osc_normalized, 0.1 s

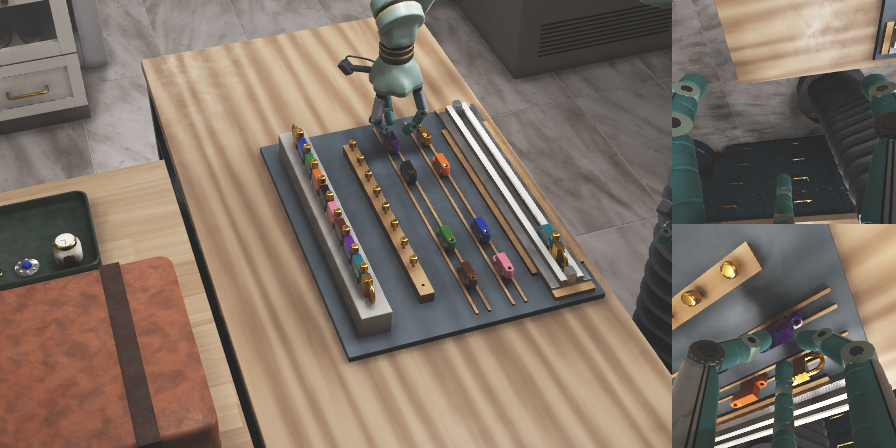R 421 -555 948, 0 0 -100, -99 -13 0, 28, tips 0 -22 147, 19 11 147, -19 11 147. L 519 153 1175, 0 0 -100, 0 -100 0, 142, tips 0 82 147, 71 -41 147, -71 -41 147. Base. Camera 1487 592 2136, -46 -57 -67, -77 64 -2

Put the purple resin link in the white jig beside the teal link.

[0.003, -0.003, -0.034, 0.003, 0.001, -0.012, 0.61, 0.000, 0.000, 0.000, 0.000, 0.000, 0.000, 0.000, 0.000, 0.000, 0.000, 0.000, 0.000, 0.000, 0.000, 0.000, -1.00, 0.000, 0.000, 0.000, 0.000, 0.000, 0.000, 0.000, 0.000, 0.000, 0.000, 0.000, 0.000]
